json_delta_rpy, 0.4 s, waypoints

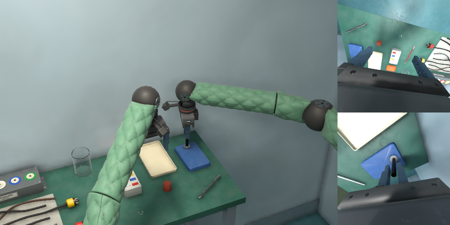R 933 187 89, 0 0 -100, 96 -29 0, 19. L 683 438 275, 0 0 -100, 0 100 0, 110. Camera -558 855 1364, 76 -30 -58, -38 -92 -2

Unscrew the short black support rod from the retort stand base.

{"right": {"position": {"x": 0.4, "y": 0.9, "z": 0.2}, "rotation": {"roll": -0.1, "pitch": 0.1, "yaw": 0.0}, "grip": 0.00}, "left": {"position": {"x": 0.1, "y": -0.2, "z": 0.0}, "rotation": {"roll": 0.0, "pitch": -0.1, "yaw": 0.0}}}
